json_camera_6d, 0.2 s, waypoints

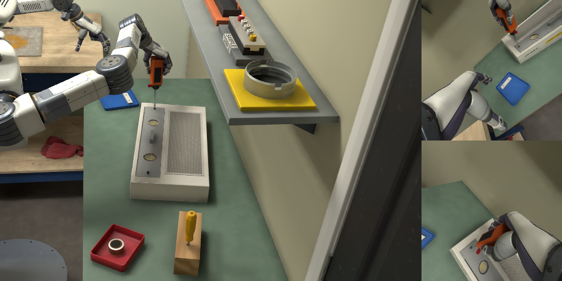R -208 -266 1978, -11 81 57, 89 -17 42, 35, tips 20 22 124, 21 73 126, 3 72 125, -12 70 121, -28 68 109. L -478 -368 2103, -10 82 57, -99 -3 -13, 96, tips 15 13 123, 24 -106 124, 6 -106 126, -10 -40 66, -21 -39 60. Base. Camera 1179, 10 -81 -57
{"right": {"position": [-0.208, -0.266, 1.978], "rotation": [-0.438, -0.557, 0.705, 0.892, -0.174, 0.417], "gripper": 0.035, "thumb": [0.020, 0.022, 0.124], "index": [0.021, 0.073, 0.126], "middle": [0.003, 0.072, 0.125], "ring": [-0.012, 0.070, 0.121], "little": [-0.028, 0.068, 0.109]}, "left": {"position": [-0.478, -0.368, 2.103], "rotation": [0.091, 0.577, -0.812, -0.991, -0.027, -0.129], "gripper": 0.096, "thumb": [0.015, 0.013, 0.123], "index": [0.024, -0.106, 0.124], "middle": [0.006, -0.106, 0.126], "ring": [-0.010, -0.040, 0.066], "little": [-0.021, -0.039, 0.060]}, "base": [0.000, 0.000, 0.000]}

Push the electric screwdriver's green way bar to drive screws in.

{"right": {"position": [-0.209, -0.261, 1.981], "rotation": [-0.438, -0.557, 0.705, 0.892, -0.174, 0.417], "gripper": 0.020, "thumb": [0.020, 0.056, 0.112], "index": [0.020, 0.053, 0.120], "middle": [0.005, 0.062, 0.122], "ring": [-0.012, 0.066, 0.120], "little": [-0.028, 0.069, 0.109]}, "left": {"position": [-0.478, -0.368, 2.103], "rotation": [0.091, 0.577, -0.812, -0.991, -0.026, -0.129], "gripper": 0.096, "thumb": [0.015, 0.012, 0.124], "index": [0.024, -0.106, 0.125], "middle": [0.006, -0.106, 0.126], "ring": [-0.010, -0.040, 0.065], "little": [-0.021, -0.039, 0.060]}, "base": [0.000, 0.000, 0.000]}
